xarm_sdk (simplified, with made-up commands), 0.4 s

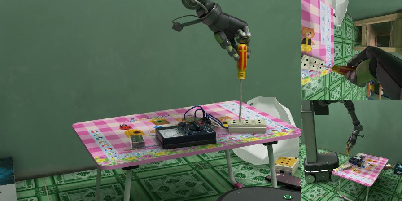R 276 -424 513, -52 21 -83, -21 -97 -11, 16, tips 16 36 112, 25 66 113, 2 69 115, -12 46 59, -26 43 54. Camera -175 918 766, 47 -85 -26, -88 -47 -5
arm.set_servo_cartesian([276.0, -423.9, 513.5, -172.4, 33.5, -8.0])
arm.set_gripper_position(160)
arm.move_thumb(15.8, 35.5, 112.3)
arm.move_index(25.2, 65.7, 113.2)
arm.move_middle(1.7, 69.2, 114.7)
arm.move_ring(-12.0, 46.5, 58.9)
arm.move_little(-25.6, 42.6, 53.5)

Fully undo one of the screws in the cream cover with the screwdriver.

arm.set_servo_cartesian([278.2, -418.8, 511.8, -173.7, 34.1, -2.3])
arm.set_gripper_position(12)
arm.move_thumb(23.2, 68.8, 93.6)
arm.move_index(23.2, 49.7, 108.5)
arm.move_middle(5.3, 47.6, 104.6)
arm.move_ring(-12.0, 46.5, 59.5)
arm.move_little(-25.5, 42.7, 53.6)
